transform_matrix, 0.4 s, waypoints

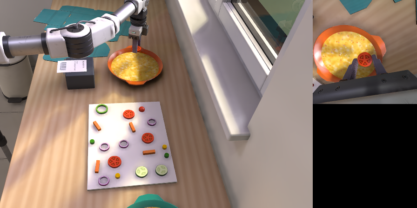R 768 388 77, 0 0 -100, 21 98 0, 42. Base. Camera 802 -685 815, 6 70 -71, 100 1 10
matrix: -0.977 0.211 -0.004 0.768 0.211 0.977 -0.001 0.388 0.003 -0.002 -1.000 0.077; gripper: 0.042
base: 0.000 0.000 0.000

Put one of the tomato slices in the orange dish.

matrix: -0.977 0.211 -0.003 0.764 0.211 0.977 -0.001 0.386 0.003 -0.001 -1.000 0.047
